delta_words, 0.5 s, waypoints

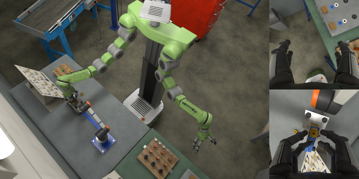R -457 1318 685, 0 100 0, -42 0 -91, 33, tips 18 -24 147, 18 25 147, -18 18 145, -18 -18 145. L 523 1244 298, 23 87 -44, -92 5 -38, 126, tips 18 74 147, 18 -74 147, -18 -74 147, -18 74 147. Base. Camera 1505, 3 86 51, 100 -4 0

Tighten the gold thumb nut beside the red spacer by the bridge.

R right 2 near 19 ccw 65 close 1t500500500i500500500m500506502r500495502 L right 0i500500500m500500500 B500500500
